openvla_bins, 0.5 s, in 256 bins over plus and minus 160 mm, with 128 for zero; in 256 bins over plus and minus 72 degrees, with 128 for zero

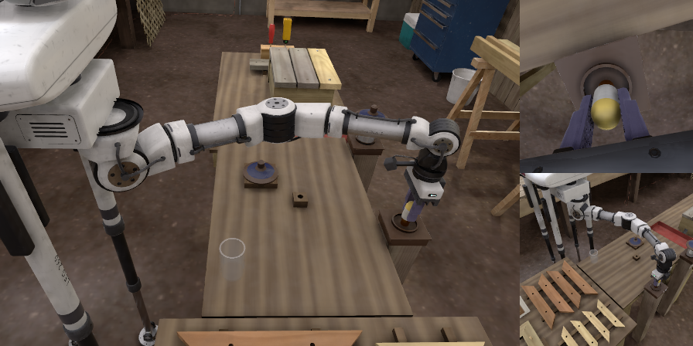R 378 97 912, -5 78 63, 3 -63 78, 28. Base. Camera 720, 5 -78 -63

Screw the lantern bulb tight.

128 128 128 128 128 128 94 128 128 128
